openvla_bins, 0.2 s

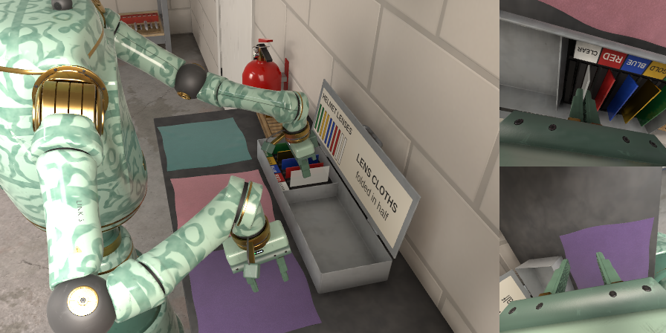R 37 215 956, 25 75 61, -94 34 -2, 50. L 148 14 1329, 24 75 62, -25 -57 79, 2. Base. Camera 861, 0 -81 -59

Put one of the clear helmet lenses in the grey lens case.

128 128 128 128 128 128 115 129 132 131 128 128 128 9 128 128 128
